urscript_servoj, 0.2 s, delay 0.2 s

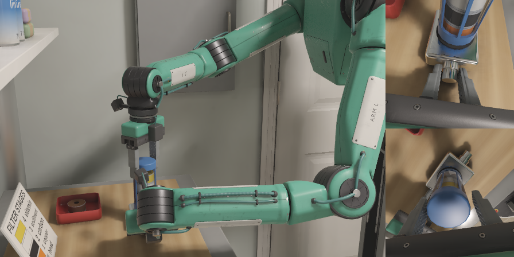R joints 65 -18 -76 49 -123 89 93, 597 217 1003, 1 0 -100, -49 -87 -1, 68. L joints 14 21 1 76 72 -85 95, 583 283 877, 16 -76 -62, -98 -22 1, 26. Torso joints 823. Camera 470 1197 1387, 1 -96 -28, -100 -1 -1
servoj([1.1313, -0.3073, -1.3288, 0.8568, -2.1417, 1.5549, 1.6292]) # right
rq_move(98) # right
servoj([0.2387, 0.3730, 0.0114, 1.3217, 1.2503, -1.4882, 1.6584]) # left
rq_move(196) # left
set_torso([0.823])

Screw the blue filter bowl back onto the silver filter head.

servoj([1.1393, -0.3114, -1.3438, 0.8473, -2.1283, 1.5524, 1.5265]) # right
rq_move(95) # right
rq_move(255) # left
